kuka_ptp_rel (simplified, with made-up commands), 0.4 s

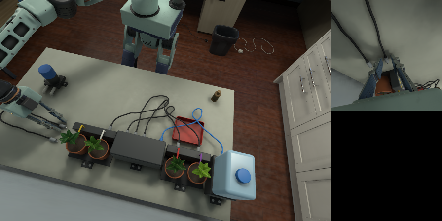R joints 32 86 63 33 -40 82 -99, 691 -96 28, -2 42 -91, -100 -4 0, 30. Torso joints 373. Base. Camera 790 371 703, -45 -10 -89, -37 93 8

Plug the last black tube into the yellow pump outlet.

PTP_REL {A1 -0.11, A2 0.40, A3 -0.10, A4 -0.25, A5 0.02, A6 -0.18, A7 -0.25}
GRIP(0.5)
